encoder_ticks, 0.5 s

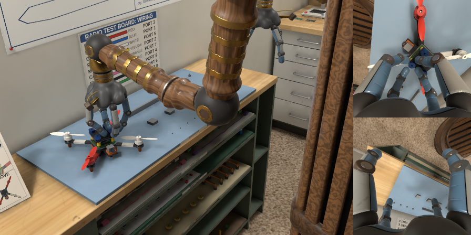R joints 71 46 -89 105 47 -101 -60, 602 -353 1061, 0 0 -100, 0 100 0, 195, tips 0 -110 179, 109 0 179, 0 109 179, -109 0 179. L joints -32 10 49 99 -7 -105 -114, 577 339 955, 0 0 -100, 9 100 0, 28, tips 0 24 179, 23 0 179, 0 -24 179, -24 0 178. Torso joints 631. Base. Camera -449 736 1598, 73 -47 -49, -55 -83 -3
2851,2568,1033,3240,2579,902,1361,195,0,-110,179,109,0,179,0,109,179,-109,0,179,1689,2158,2604,3171,1967,857,753,28,0,24,179,23,0,179,0,-24,179,-24,0,178,631,0,0,2048

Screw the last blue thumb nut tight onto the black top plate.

2851,2567,1033,3239,2579,902,1360,195,0,-110,179,109,0,179,0,109,179,-109,0,179,1651,2170,2654,3167,1953,859,1164,18,0,19,179,19,0,179,0,-19,179,-20,0,178,631,0,0,2048
